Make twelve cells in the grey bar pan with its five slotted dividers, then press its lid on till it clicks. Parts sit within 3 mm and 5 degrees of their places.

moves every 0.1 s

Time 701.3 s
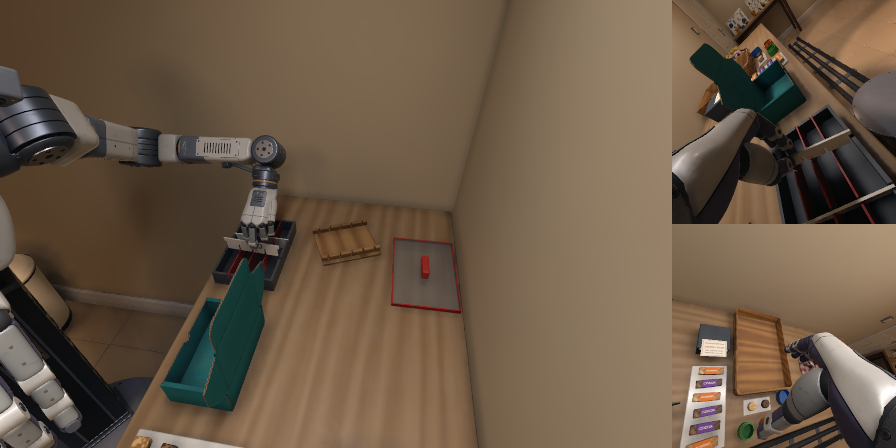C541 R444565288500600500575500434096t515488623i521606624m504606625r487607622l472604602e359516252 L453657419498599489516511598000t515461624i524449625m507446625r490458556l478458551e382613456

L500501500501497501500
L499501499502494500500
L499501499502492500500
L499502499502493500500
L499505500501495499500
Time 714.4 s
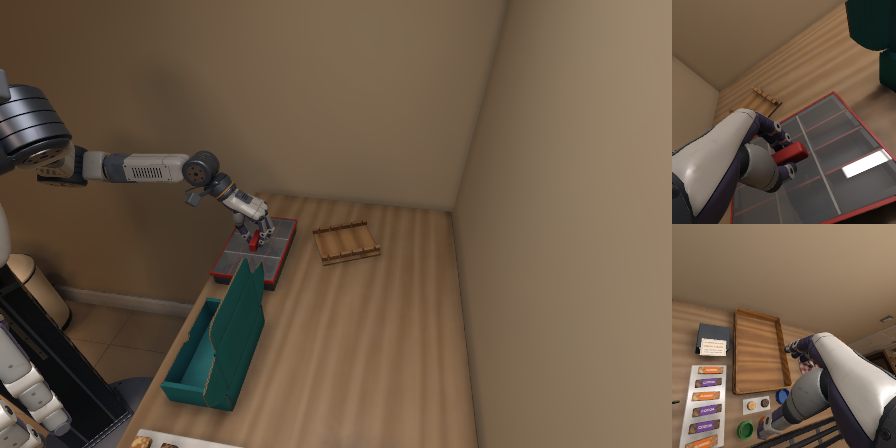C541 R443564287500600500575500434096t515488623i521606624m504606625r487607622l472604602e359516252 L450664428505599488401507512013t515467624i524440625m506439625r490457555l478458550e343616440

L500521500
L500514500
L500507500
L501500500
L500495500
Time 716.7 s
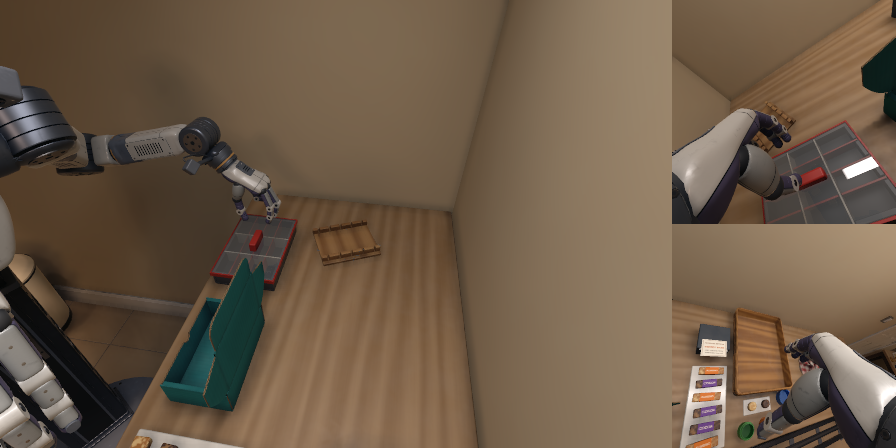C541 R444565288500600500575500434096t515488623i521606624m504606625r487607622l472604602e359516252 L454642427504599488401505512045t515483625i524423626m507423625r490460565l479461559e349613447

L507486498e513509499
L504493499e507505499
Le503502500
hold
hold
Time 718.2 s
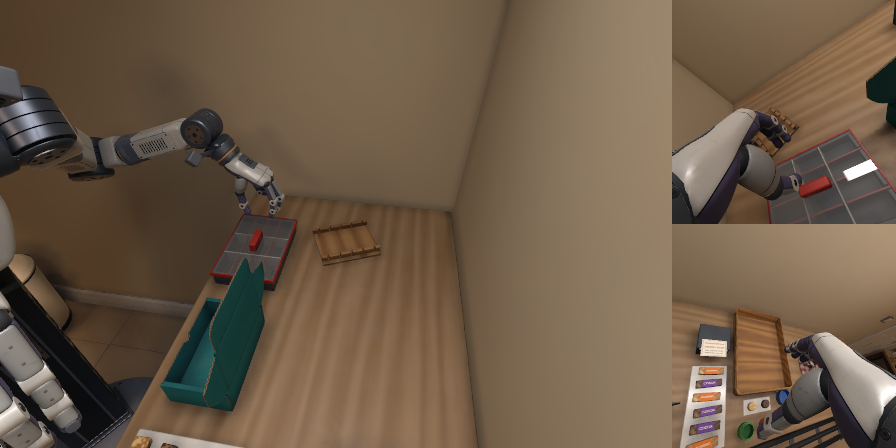C541 R444565288500600500575500434096t515488623i521606624m504606625r487607622l472604602e359516252 L456638427503599488401505512045t515483625i524423626m507423625r490460566l479461560e353616447

done
